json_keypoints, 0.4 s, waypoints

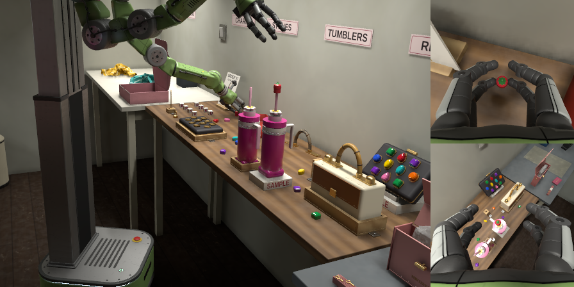R 716 -346 493, 66 -24 -71, -34 -94 0, 82, tips 19 -49 147, 18 49 147, -18 49 147, -18 -49 147. L 592 521 36, 51 52 -68, 71 -70 0, 16, tips 18 17 145, 18 -15 145, -18 -18 146, -18 18 146. Base. Camera 680 -1713 593, -9 94 -32, 99 10 3
{"right": {"points": [636.3, -317.5, 577.9, 733.3, -298.4, 492.8, 698.4, -394.4, 492.7], "thumb": [18.6, -48.8, 146.7], "index": [18.4, 49.4, 146.6], "middle": [-18.4, 48.6, 146.8], "ring": [-18.4, -49.0, 146.6]}, "left": {"points": [530.2, 458.4, 118.1, 604.5, 508.2, 36.2, 579.0, 533.3, 36.2], "thumb": [18.4, 17.2, 145.4], "index": [18.4, -14.7, 144.8], "middle": [-18.4, -17.9, 145.8], "ring": [-18.4, 18.1, 145.8]}, "base": [0.0, 0.0, 0.000]}

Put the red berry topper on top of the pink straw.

{"right": {"points": [636.5, -317.5, 577.6, 733.6, -298.3, 492.6, 698.6, -394.4, 492.5], "thumb": [18.6, -49.7, 146.7], "index": [18.4, 49.1, 146.6], "middle": [-18.4, 49.4, 146.8], "ring": [-18.4, -49.7, 146.5]}, "left": {"points": [530.2, 458.3, 118.2, 606.4, 506.2, 36.3, 577.1, 535.2, 36.2], "thumb": [18.4, 18.9, 146.7], "index": [18.4, -18.9, 146.5], "middle": [-18.4, -18.7, 146.6], "ring": [-18.4, 18.9, 146.6]}, "base": [-0.2, 0.1, 0.000]}
